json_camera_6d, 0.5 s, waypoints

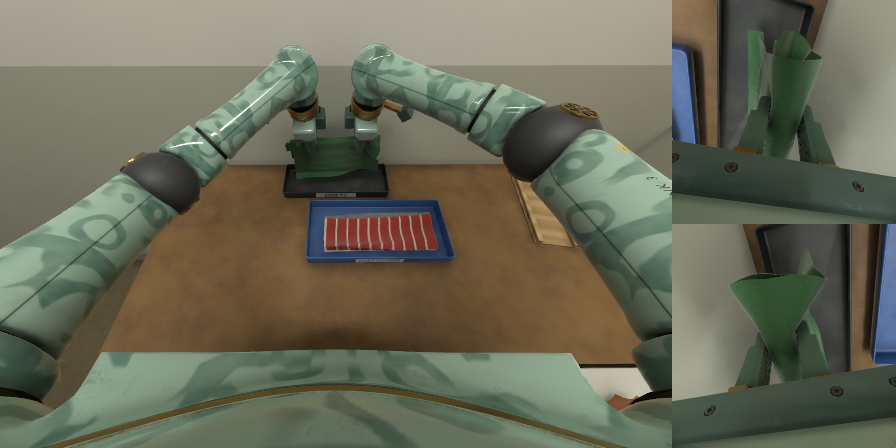R 62 -214 601, -3 28 96, 1 96 -28, 25. L -65 -212 602, 4 28 96, -1 -96 28, 27. Base. Head 0 58. Camera 545, 0 -53 -85
{"right": {"position": [0.062, -0.214, 0.601], "rotation": [0.999, -0.004, 0.033, 0.013, 0.960, -0.281], "gripper": 0.025}, "left": {"position": [-0.065, -0.212, 0.602], "rotation": [-0.999, 0.016, 0.034, -0.006, -0.959, 0.284], "gripper": 0.027}, "base": [0.000, 0.000, 0.000], "head": [0.002, 1.012]}

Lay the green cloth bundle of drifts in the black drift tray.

{"right": {"position": [0.062, -0.231, 0.619], "rotation": [0.999, -0.014, 0.038, 0.022, 0.977, -0.213], "gripper": 0.016}, "left": {"position": [-0.066, -0.230, 0.620], "rotation": [-0.999, 0.009, 0.040, 0.000, -0.976, 0.217], "gripper": 0.018}, "base": [0.000, 0.000, 0.000], "head": [0.003, 1.012]}
